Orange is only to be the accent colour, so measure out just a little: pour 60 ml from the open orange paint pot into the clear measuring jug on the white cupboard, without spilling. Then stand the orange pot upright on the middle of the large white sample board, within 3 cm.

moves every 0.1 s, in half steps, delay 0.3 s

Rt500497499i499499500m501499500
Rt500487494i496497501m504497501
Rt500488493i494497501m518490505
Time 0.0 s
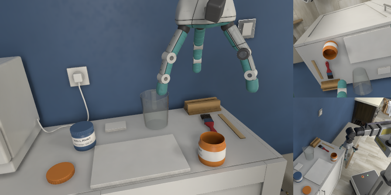C522 R523530342500600500419500559142t500418647i571541647m429541647e542469326

Ri494497501m518490505
Rt500497498i494497501m518490504
Ri494497501m516491502
Ri494497500m512493500
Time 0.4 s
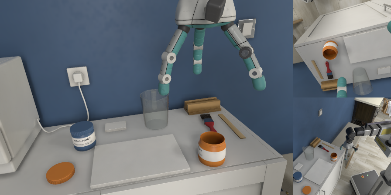C522 R523530342500600500419500559142t500408642i567538648m435537648e542469326

Ri495497500m509495499
Ri495497500m507496499
Ri495497499m506496498
Ri495497499m506496498
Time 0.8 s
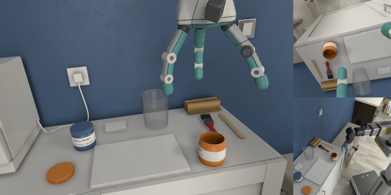C522 R523530342500600500419500559127t500405640i560535649m456526652e542469326

Ri495497499m505497498
Rt500499500i495497499m505497498
Rt500499499m505497497
Rt500499499
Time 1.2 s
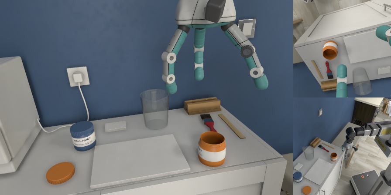C522 R523530342500600500419500559114t500405640i552531648m465520650e542469326

R500508500t500499499e500508500
R500520500e500520500
R500534500t500498500e500534500
R500546500e500542500
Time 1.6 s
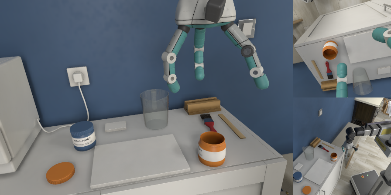C522 R523530342500600500419500559108t500404639i549528647m470517647e542469326

R500558500t500499500e500548500
R500562500e500548500
R500562500e500548500
R500560500e500548500
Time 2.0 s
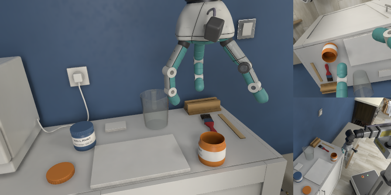C522 R523538342500600500419500559109t500402639i548528647m470517647e542475326

R500560500e500548500
R500558500e500548500
R501560498e500548500
R501560498e500548500
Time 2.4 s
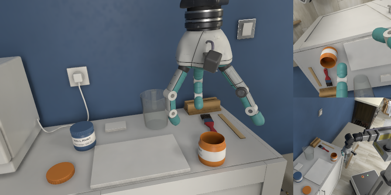C522 R523548342500600500419500559109t500402639i548528647m470517647e542485326

R502560501e500548500
R502560501e500548500
R500556500e500548500
R500548500e500548500
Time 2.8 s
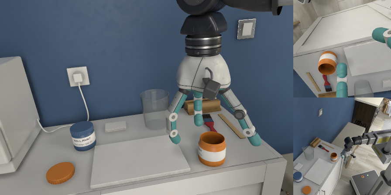C522 R523558342500600500419500559109t500402639i548528647m470517647e542495326

R500534500e500534500
hold
hold
hold
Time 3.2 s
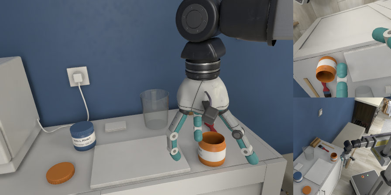C522 R523566342500600500419500559109t500402639i548528647m470517647e542505326

R503500504499502502500
R506500507497504505500
R512498517493510510500
R519498525491514515500
